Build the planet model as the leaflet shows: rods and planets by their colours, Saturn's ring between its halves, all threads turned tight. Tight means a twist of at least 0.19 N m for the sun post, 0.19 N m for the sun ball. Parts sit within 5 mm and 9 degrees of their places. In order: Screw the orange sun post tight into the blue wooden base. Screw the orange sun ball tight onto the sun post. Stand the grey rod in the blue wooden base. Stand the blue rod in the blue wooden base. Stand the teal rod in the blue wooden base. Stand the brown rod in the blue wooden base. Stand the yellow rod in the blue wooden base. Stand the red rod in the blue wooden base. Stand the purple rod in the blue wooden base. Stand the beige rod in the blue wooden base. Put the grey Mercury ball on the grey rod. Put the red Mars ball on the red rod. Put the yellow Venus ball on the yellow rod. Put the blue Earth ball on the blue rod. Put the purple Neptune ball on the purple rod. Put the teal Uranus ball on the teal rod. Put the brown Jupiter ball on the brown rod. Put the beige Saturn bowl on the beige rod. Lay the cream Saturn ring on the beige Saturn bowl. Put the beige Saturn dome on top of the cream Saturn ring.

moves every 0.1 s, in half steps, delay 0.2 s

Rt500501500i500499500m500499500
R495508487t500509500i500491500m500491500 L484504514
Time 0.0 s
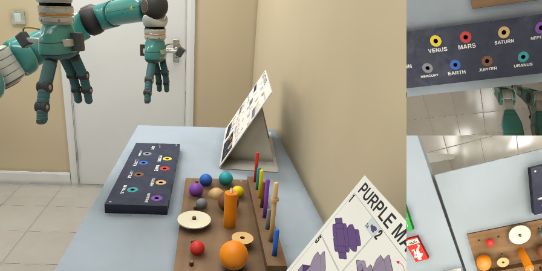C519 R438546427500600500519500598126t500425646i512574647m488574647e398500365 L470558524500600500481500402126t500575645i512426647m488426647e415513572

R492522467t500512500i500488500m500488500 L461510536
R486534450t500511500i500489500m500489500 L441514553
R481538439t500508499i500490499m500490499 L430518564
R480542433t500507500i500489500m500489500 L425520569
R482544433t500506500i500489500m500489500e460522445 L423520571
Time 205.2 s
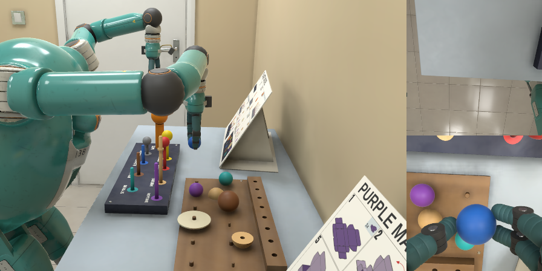C519 R496591516501600500490500600030t500477645i512524646m488523646e482541441 L456570625500600500499500400126t500575645i512426647m488426647e388532647

R403474565500494500500e498474564
R402486565
R410512560500496502500
R428544550
R452564532
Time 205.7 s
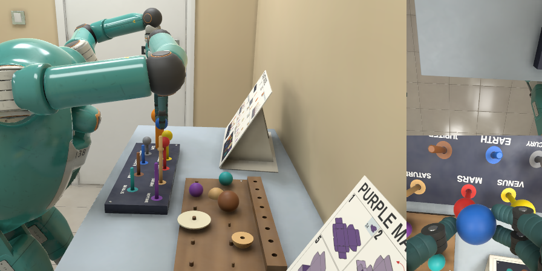C519 R468585534501600499486501599030t500477645i512524646m488523646e482534461 L456570625500600500499500400126t500575645i512426647m488426647e388532647

R476562515502498500500
R493544505
hold
R500504500
hold
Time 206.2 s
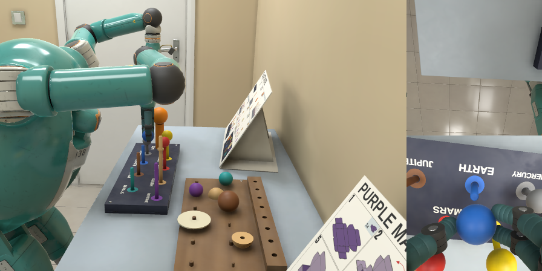C519 R461597539500600500484500599030t500477645i512524646m488523646e482541467 L456570625500600500499500400126t500575645i512426647m488426647e388532647

hold
R498500500
R494502499
R490502497
R488502497
R488502497
R490502499
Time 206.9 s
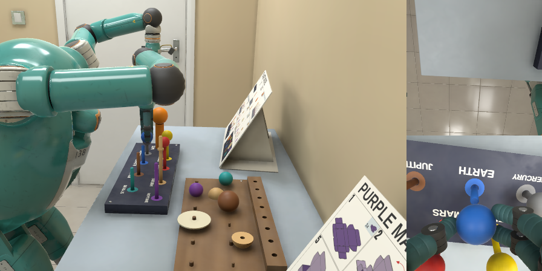C519 R460598539500600500484500599030t500477645i512524646m488523646e482542467 L456570625500600500499500400126t500575645i512426647m488426647e388532647

R490504499
R490506499
R494508499
R498510500
R500512500
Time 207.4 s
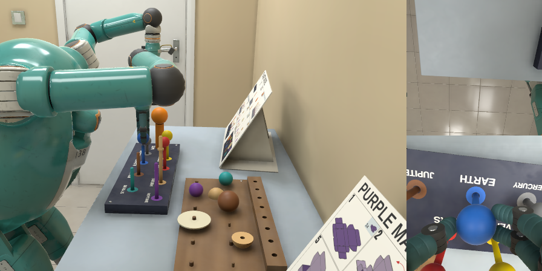C519 R457599538500600500484500599030t500477645i512524646m488523646e482542467 L456570625500600500499500400126t500575645i512426647m488426647e388532647

R500512500
R500510500
R500510500
R500512500
R500512500
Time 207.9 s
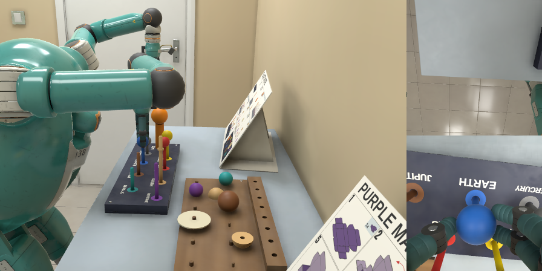C519 R457602538500600500484500599030t500477645i512524646m488523646e482544467 L456570625500600500499500400126t500575645i512426647m488426647e388532647

R500508500
R500504500
hold
hold
hold
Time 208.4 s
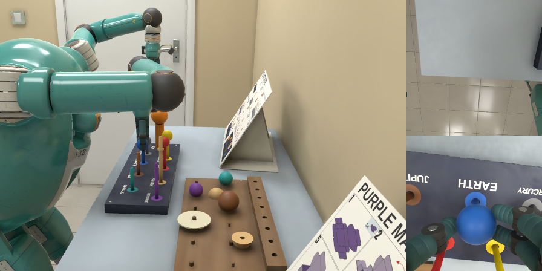C519 R457604538500600500484500599030t500477645i512524646m488523646e482545467 L456570625500600500499500400126t500575645i512426647m488426647e388532647

Rt500506498i500495499m500496499
Rt500499500i500499500m500499500
Rt500498500i500501500m500502500
Rt500497500i500503500m500503500
Rt500497500i500504500m500504500
Rt500495500i500506500m500506500
Rt500495500
Ri500503500
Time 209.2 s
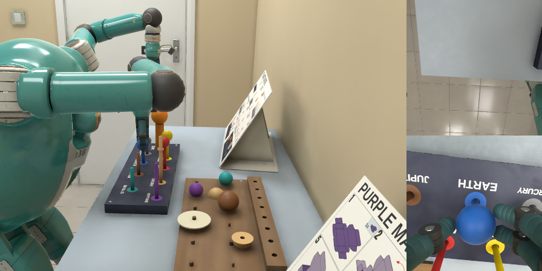C519 R457604538500600500484500599037t500473645i512527647m488527646e482545467 L456570625500600500499500400126t500575645i512426647m488426647e388532647

hold
hold
R500492500
R500480500
R500464500
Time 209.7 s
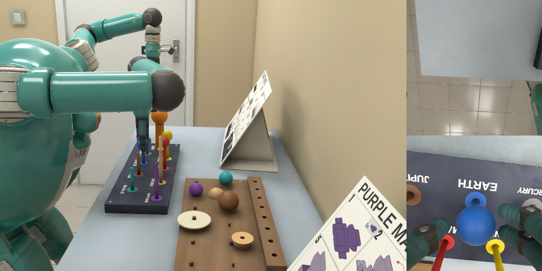C519 R457604538500600500484500599045t500468645i512531647m488531647e482545467 L456570625500600500499500400126t500575645i512426647m488426647e388532647

R500448498
R509442489e499460488
R525444473500498500500
R546458451500496500500
R565478429498494500500
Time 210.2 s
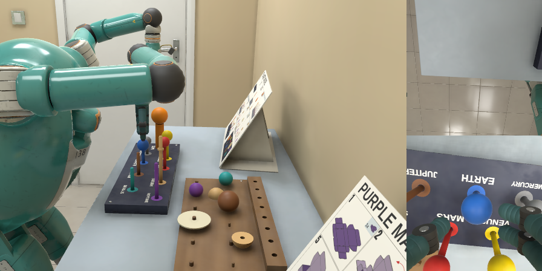C519 R458592536500600500484500599045t500468645i512531647m488531647e482537464 L456570625500600500499500400126t500575645i512426647m488426647e388532647

R577492417498492500500
R581502413500490502500
R581506411500490502500
R581508413498492500500
R579516415498492498500
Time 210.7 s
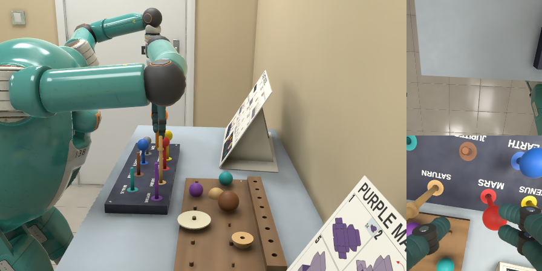C519 R477588517500600500477500597045t500468645i512531647m488531647e482539440 L456570625500600500499500400126t500575645i512426647m488426647e388532647

R576532419500492500500
R565550429500492500500e483524442
R551570446498492500500e487530460
R532576466e491534475
R516568484500496500500
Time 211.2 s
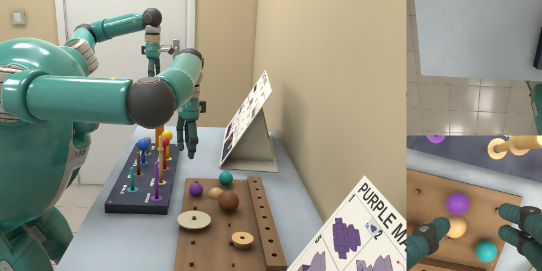C519 R497597496500600500470500595045t500468645i512531647m488531647e478545423 L456570625500600500499500400126t500575645i512426647m488426647e388532647

R507542495
R502518500
hold
hold
R500520500
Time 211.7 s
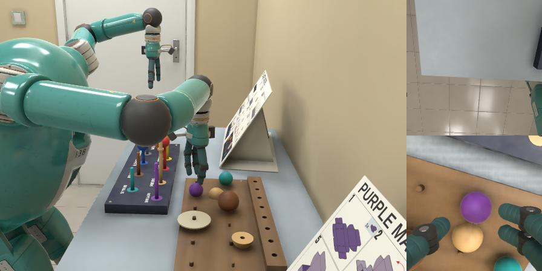C519 R500609492499600500467500594045t500468645i512531647m488531647e477550421 L456570625500600500499500400126t500575645i512426647m488426647e388532647

R500542500500500498500
R498552500
R500546500
R500528502
hold
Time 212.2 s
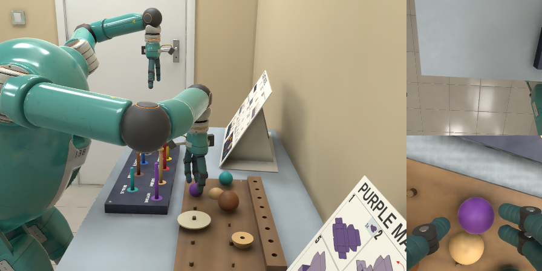C519 R500617492500600500467500594045t500468645i512531647m488531647e477555421 L456570625500600500499500400126t500575645i512426647m488426647e388532647

hold
hold
Rt500508500i500491500m500492500
Rt500501500i500498500m500499500
Rt500506499i500495499m500495499
Rt500505500i500495500m500495500
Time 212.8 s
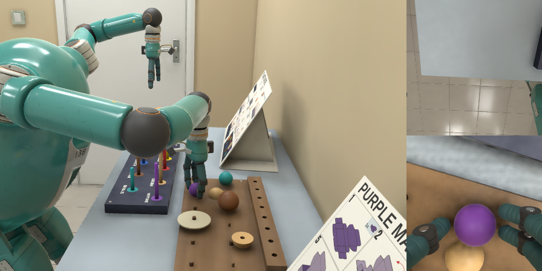C519 R500619493500600500467500594040t500471645i512528647m488528647e477556421 L456570625500600500499500400126t500575645i512426647m488426647e388532647

Rt500504500m500495500
Rt500499500i500501500
Rt500503499i500498499m500499499
Rt500509498i500494498m500496499
Rt500513497i500491498m500494498
Rt500509498i500493499m500495499
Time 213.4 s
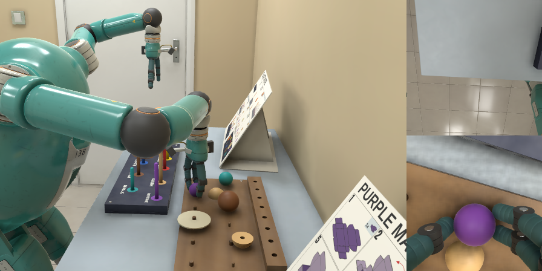C519 R500619493500600500467500594035t500473645i512525647m488524647e477556421 L456570625500600500499500400126t500575645i512426647m488426647e388532647

R500496500i500492498m500493498
R500486500t500508498
R500474500t500509497
R500462500i500491498m500493498
R494448497500502500500t500510497
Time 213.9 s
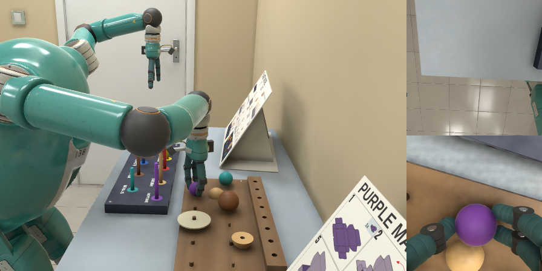C519 R500618493500600500467500594032t500476645i512524647m488524646e477555421 L456570625500600500499500400126t500575645i512426647m488426647e388532647

R485434492500506500500m500492498
R470424482500510500500
R449422470498516500500e484450464
R434428460498518500500t500511496i500490497m500491498
R429438457500516500500t500512496i500489497
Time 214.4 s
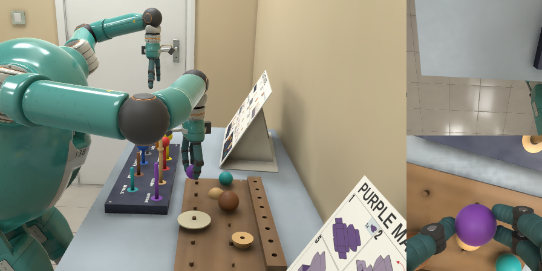C519 R497603491501600500471500596031t500476645i512524647m488524646e476547418 L456570625500600500499500400126t500575645i512426647m488426647e388532647

R436452462500512502500
R449466470500508502500
R468482482
R485492492500502502500
hold
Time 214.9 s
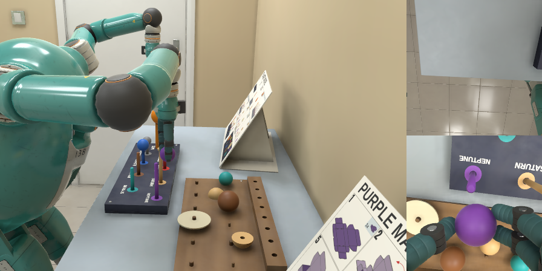C519 R480588481501600500484501599031t500476645i512524647m488524646e470538407 L456570625500600500499500400126t500575645i512426647m488426647e388532647

hold
hold
R498502500
R494502499
R490502499
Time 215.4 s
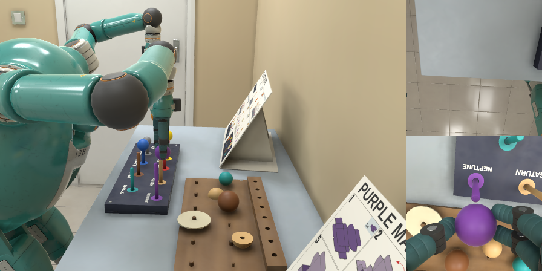C519 R478587480500600500485500599031t500476645i512524647m488524646e469537406 L456570625500600500499500400126t500575645i512426647m488426647e388532647

R490502499
R490502499
R490502499
R490504499
R492508499
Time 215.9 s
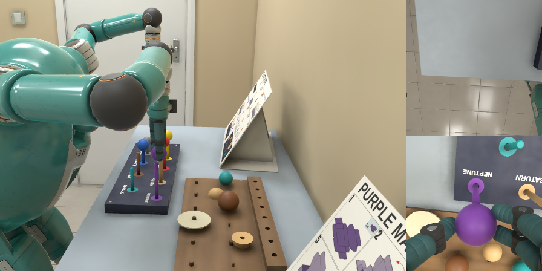C519 R476588479500600499485501599031t500476645i512524647m488524646e468537406 L456570625500600500499500400126t500575645i512426647m488426647e388532647

R494510499
R498510500
R500510500
R500512500
R500512500
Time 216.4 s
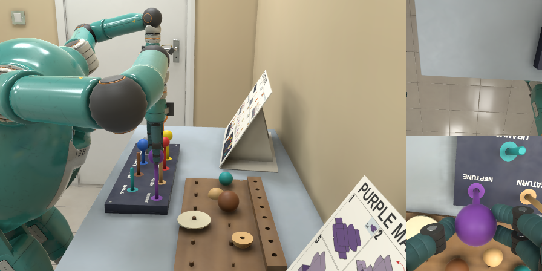C519 R474590479500600500485500599031t500476645i512524647m488524646e468538405 L456570625500600500499500400126t500575645i512426647m488426647e388532647

R500512500
R500510500
R500510500
R500508500
hold
